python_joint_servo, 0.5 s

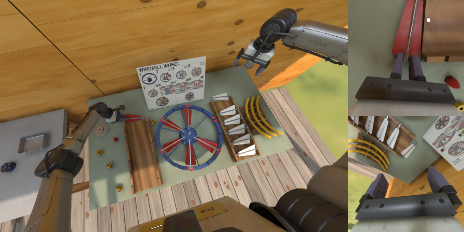R joints 115 63 -122 95 -80 80 -110, 521 -437 375, 0 0 -100, 68 73 0, 94. L joints 50 28 -71 46 92 -65 87, 585 257 20, -7 -40 -91, -99 16 0, 18. Torso joints 484. Base. Head -15 69. Camera 214 -14 801, 35 -9 -93, -26 -97 0
right.servo_j([2.004, 1.106, -2.132, 1.653, -1.396, 1.388, -1.914])
right.gripper.move(0.094)
left.servo_j([0.878, 0.496, -1.237, 0.807, 1.605, -1.128, 1.514])
left.gripper.move(0.018)
torso.move(0.484)
base.move(0.000, 0.000, 0.000)
head.move(-0.261, 1.199)

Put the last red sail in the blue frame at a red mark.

left.servo_j([0.873, 0.480, -1.236, 0.785, 1.602, -1.119, 1.505])
